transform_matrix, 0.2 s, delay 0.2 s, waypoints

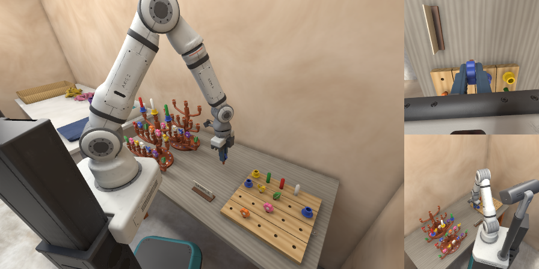R 278 -361 148, 0 -1 -100, 88 -47 0, 12. Base. Camera -350 -426 667, 82 20 -53, 19 -98 -8
matrix: 0.470 0.883 0.000 0.278 0.883 -0.470 -0.011 -0.361 -0.010 0.005 -1.000 0.148; gripper: 0.012
base: 0.000 0.000 0.000

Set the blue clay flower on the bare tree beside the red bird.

matrix: 0.484 0.875 0.000 0.350 0.875 -0.484 -0.008 -0.293 -0.007 0.004 -1.000 0.166; gripper: 0.000
